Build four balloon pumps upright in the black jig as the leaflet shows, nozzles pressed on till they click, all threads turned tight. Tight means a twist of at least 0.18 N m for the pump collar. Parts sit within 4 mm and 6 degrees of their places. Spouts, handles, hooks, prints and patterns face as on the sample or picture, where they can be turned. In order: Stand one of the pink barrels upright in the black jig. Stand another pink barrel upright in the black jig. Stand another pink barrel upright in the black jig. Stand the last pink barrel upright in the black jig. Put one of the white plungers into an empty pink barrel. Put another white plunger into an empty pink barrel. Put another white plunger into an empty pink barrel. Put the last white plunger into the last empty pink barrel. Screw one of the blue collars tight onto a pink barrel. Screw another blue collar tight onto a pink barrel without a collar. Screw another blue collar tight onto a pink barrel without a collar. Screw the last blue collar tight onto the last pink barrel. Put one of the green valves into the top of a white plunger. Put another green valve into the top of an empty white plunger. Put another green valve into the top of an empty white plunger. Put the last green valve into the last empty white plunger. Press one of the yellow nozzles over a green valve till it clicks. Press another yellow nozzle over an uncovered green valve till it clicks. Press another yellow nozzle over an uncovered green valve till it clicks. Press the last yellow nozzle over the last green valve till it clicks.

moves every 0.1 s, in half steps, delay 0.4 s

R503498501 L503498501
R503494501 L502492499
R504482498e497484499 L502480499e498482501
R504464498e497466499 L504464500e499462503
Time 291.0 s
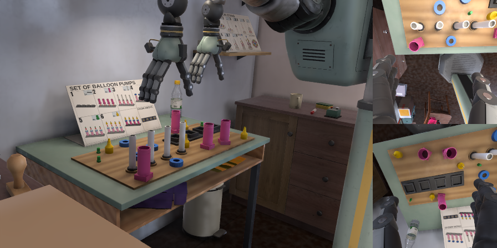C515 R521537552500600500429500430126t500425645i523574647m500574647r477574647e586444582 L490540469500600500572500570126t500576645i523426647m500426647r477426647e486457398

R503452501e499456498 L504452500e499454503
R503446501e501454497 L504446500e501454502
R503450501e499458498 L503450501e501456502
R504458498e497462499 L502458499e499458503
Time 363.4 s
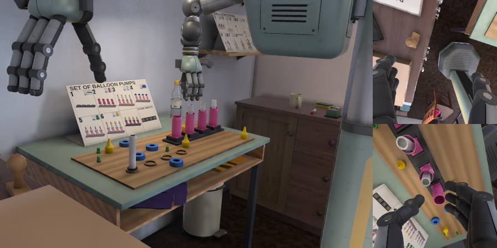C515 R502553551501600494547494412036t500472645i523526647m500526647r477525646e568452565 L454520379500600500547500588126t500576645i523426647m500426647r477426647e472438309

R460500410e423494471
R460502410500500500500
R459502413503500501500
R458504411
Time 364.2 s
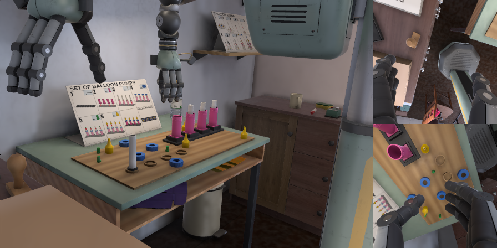C515 R484549512501600497546497411036t500472645i523526647m500526647r477525646e539450554 L454520379500600500547500588126t500576645i523426647m500426647r477426647e472438309

R461522417e430516432
R464528418501500502500
R471536432
R480540450
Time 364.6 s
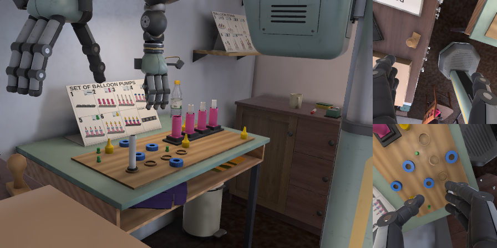C515 R475551492500600498545498411036t500472645i523526647m500526647r477525646e522452543 L454520379500600500547500588126t500576645i523426647m500426647r477426647e472438309

R488534472501500502500
R496526488
R501514497
hold
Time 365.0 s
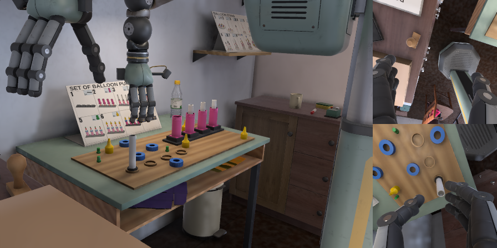C515 R467558475501600499546499411036t500472645i523526647m500526647r477525646e508457528 L454520378500600500547500588126t500576645i523426647m500426647r477426647e472437310

hold
hold
hold
hold
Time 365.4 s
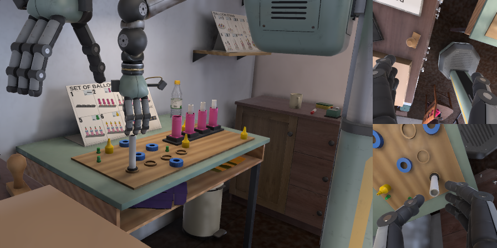C515 R465564471500600500546500411036t500472645i523526647m500526647r477525646e505461524 L454520378500600500547500588126t500576645i523426647m500426647r477426647e472437310

R504498503
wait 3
R503508501t500503500i500497500m500497500r500498500
R503518501t500505500i500495500m500495500r500496500
R503526501i500495500m500495500
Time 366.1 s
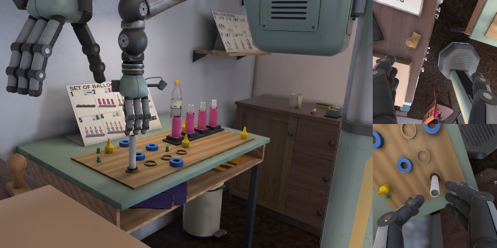C515 R465564471500600500546500411036t500472645i523526647m500526647r477525646e506461524 L454520378500600500547500588126t500576645i523426647m500426647r477426647e472437310

R501528502t500505500i500495500m500495500r500496500
R503522501t500505500i500495500m500495500r500496500
R503514501i500495500m500495500r500496500
Rt500504500i500495500m500495500r500496500
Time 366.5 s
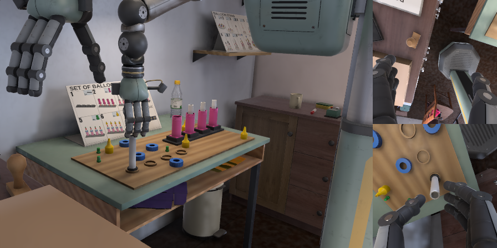C515 R465568471500600500545500411028t500476645i523522647m500522647r477522646e505464523 L454520378500600500547500588126t500576645i523426647m500426647r477426647e472437310

Rt500504500i500495500m500495500r500496500
R502498499t500504500i500495500m500498500r500496500
Rt500499500i500495500m500500499r500496500
Rr500496500
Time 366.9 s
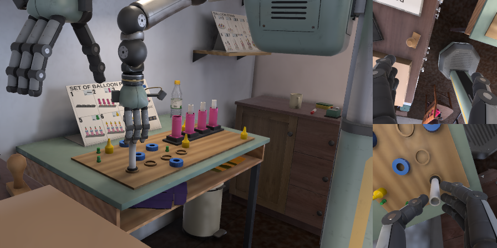C515 R465571471500600500545500411019t500480645i523517647m500517647r477519646e505466523 L454520378500600500547500588126t500576645i523426647m500426647r477426647e472437310

Rr500496500
Rt500502499m500498499r500501500
Rt500506498i500498499m500497499r500500499
R503496501t500509497i500497498m500495499r500499499
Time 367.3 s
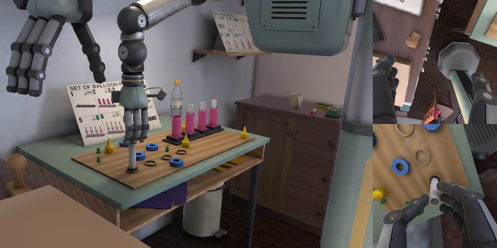C515 R465571471500600500546500411018t500481645i523511647m500517647r477514646e505466523 L454520378500600500547500588126t500576645i523426647m500426647r477426647e472437310

R504480503t500509497r500498499
R505460506t500507498i500498499m500494498
R511436522m500492498
R517420539t500504499m500491497r500499500
R524418557i500499500e536430547
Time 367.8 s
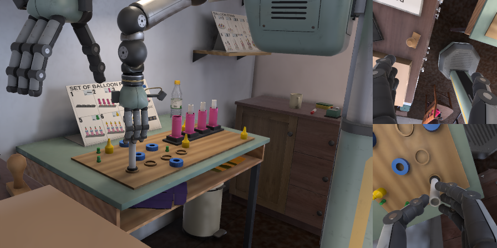C515 R465571471500600499546500411016t500483644i523509646m500517646r477512646e505466523 L454520378500600500547500588126t500576645i523426647m500426647r477426647e472437310

R533428571t500505499r500499500e548422552
R535440581e557440557
R538452586499502498500e566462561
R539460592
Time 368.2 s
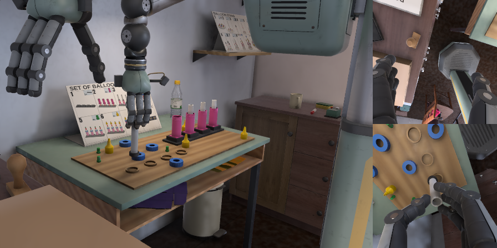C515 R466559475499600500546500411015t500485644i523507645m500518647r477511645e509458529 L454520378500600500547500588126t500576645i523426647m500426647r477426647e472437310

R541466596
R541470596498500501500
R542474593
R543478597e577488538
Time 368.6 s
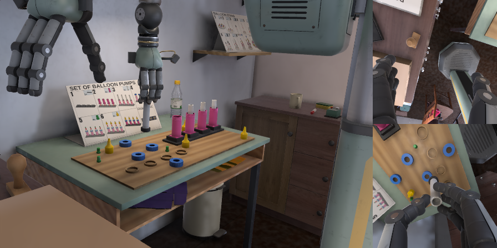C515 R473545493499600499545500411015t500485644i523506645m500517647r477510645e521445541 L454520378500600500547500588126t500576645i523426647m500426647r477426647e472437309

R543484597e574492532
R541492596e566498525
R540502594i500499500m500490497r500499500e563508523
R535518579e546516517
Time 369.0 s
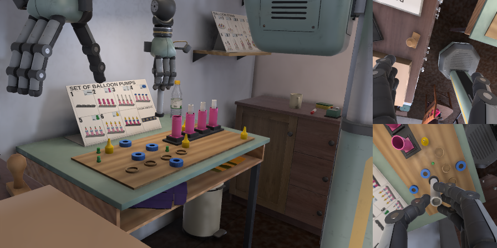C515 R482539514499600498545499411015t500485644i523506645m500517647r477510645e539442554 L454520379500600500547500588126t500576645i523426647m500426647r477426647e472437309

R527528558500500500500
R516530532
R507526514
R504514503
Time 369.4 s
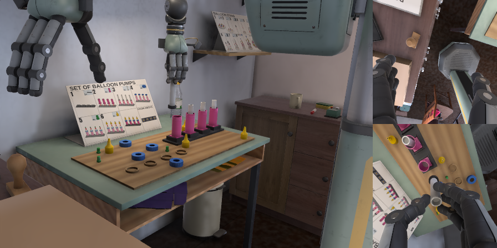C515 R491538537499600498545499411015t500484645i523506645m500517647r477510645e559442561 L454520379500600500547500588126t500576645i523426647m500426647r477426647e472437309

hold
hold
R502498499
hold
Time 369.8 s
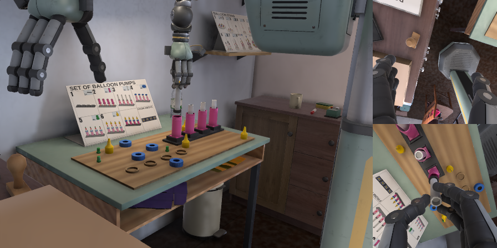C515 R494544544499600498545498411015t500484645i523506645m500517647r477509645e561445562 L454520379500600500547500588126t500576645i523426647m500426647r477426647e472437309

hold
hold
R501500497
hold
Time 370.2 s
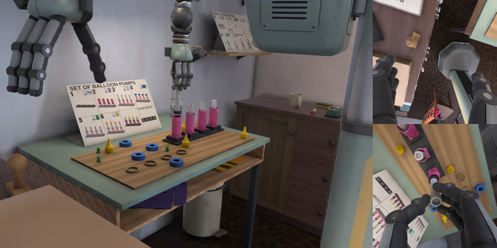C515 R494544544499600498545499411015t500484645i523506645m500517647r477509645e561445562 L454520379500600500547500588126t500576645i523426647m500426647r477426647e472437309

hold
hold
R501500502497500499500
R502504504495500498500
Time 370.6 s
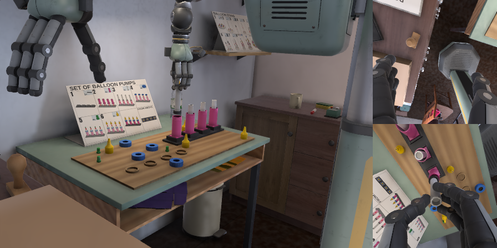C515 R494545544499600498545499411015t500484645i523506645m500517647r477509645e560445562 L454520379500600500547500588126t500576645i523426647m500426647r477426647e472437309

R502508504495500498500
R501510502
R502512499
R502512499
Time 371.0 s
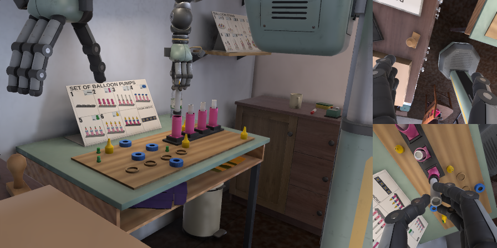C515 R494545544500600497545497411015t500484645i523506645m500517647r477509645e560446562 L454520379500600500547500588126t500576645i523426647m500426647r477426647e472437309

R503510501
R503510501
Rm500489496
hold
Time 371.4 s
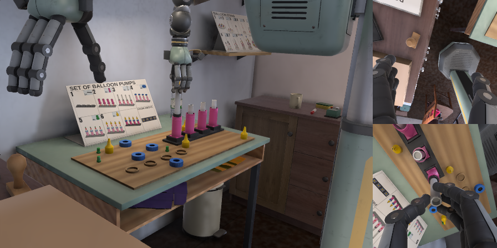C515 R494548544501600495545495411015t500484645i523506645m500517647r477509645e560447562 L454520379500600500547500588126t500576645i523426647m500426647r477426647e472437309

R502500499
hold
R502502499
R502508499498500501500
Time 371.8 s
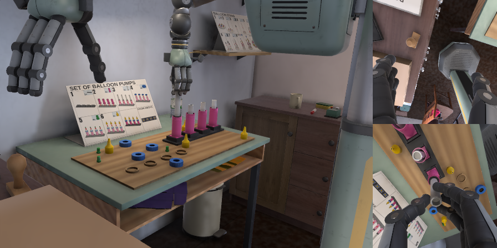C515 R494549544501600495545495411015t500484645i523506645m500517647r477509645e559448562 L454520379500600500547500588126t500576645i523426647m500426647r477426647e472437309

R503518496
R503532496
R502544499
R503552501
R503552501
R503542501
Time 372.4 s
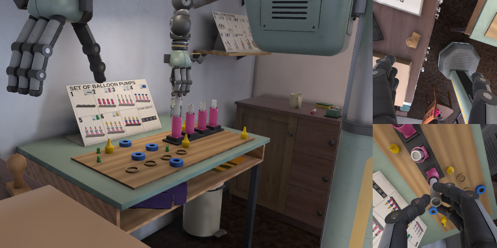C515 R494551544500600494545495411015t500484645i523506645m500517647r477509645e559449562 L454520379500600500547500588126t500576645i523426647m500426647r477426647e472437309

R502530499e487508497
R504520498
R502512499t500504499m500492497
R503508501t500501500m500497499
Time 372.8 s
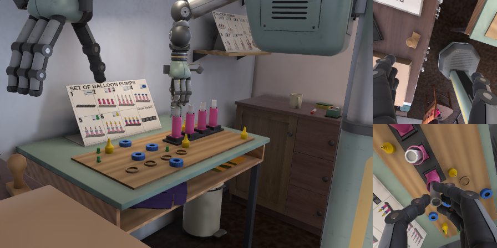C515 R493561544501600494545495411015t500484645i523506645m500517647r477509645e557454562 L454520379500600500547500588126t500576645i523426647m500426647r477426647e472437309

R503504501500498500500t500499500m500501500
Ri500501500r500501500
Rt500499500i500502500r500502500
Rt500498500m500501500
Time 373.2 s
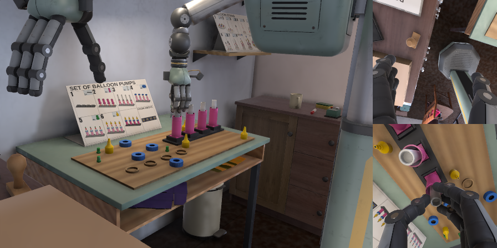C515 R493565544500600494545495411015t500484645i523506645m500517647r477509645e555455562 L454520379500600500547500588126t500576645i523426647m500426647r477426647e472437309

Rt500496500i500504500m500503500r500504500
Rt500492500i500510501m500507500r500509501
Rt500489500i500516501m500509499r500513501
Rt500492500i500515501m500506499r500511501
Rt500496500i500510501r500507501
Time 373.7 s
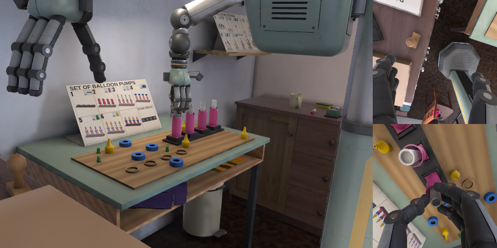C515 R494566544501600494546495411019t500483645i523507645m500519647r477511645e555455562 L454520379500600500547500588126t500576645i523426647m500426647r477426647e472437309

Ri500505501m500499500
Rr500502500
hold
R502488499i500501500
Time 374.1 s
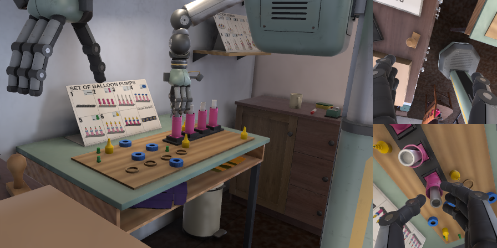C515 R494566544501600494546495411035t500474645i523520646m500526646r477522646e555456562 L454520379500600500547500588126t500576645i523426647m500426647r477426647e472437309

R501472497
R496456491500506500500
R488442481500514500500t500499500i500501500m500501500r500501500
R475448468502528499500t500496500i500504500m500504500r500504500
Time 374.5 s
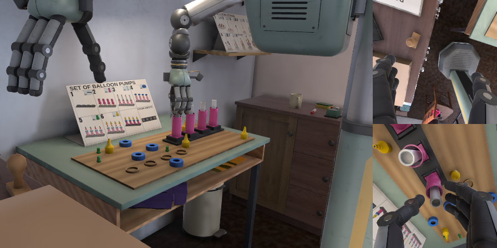C515 R494565544501600494546495411035t500473645i523525647m500526646r477525646e555455562 L454520379500600500547500588126t500576645i523426647m500426647r477426647e472437309

R463474452504540498500t500492500i500507500m500508500r500507500
R455504444504546498500t500490500i500510500m500510500r500510500
R454528443504548498500t500491500i500508500m500508500r500508500e432518476
R456546443504548498500e427528469
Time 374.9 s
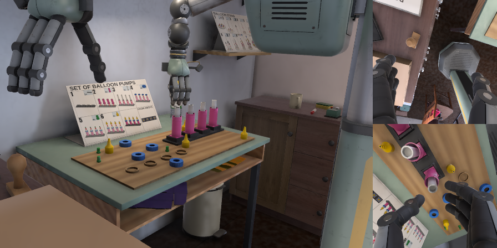C515 R491555540500600495535495406037t500472645i523526647m500526646r477527646e555451561 L454520379500600500547500588126t500576645i523426647m500426647r477426647e472437309

R461558448504544500500t500497500
R467572456503538501500
R476582465503530501500i500501500
R484582477501520502500
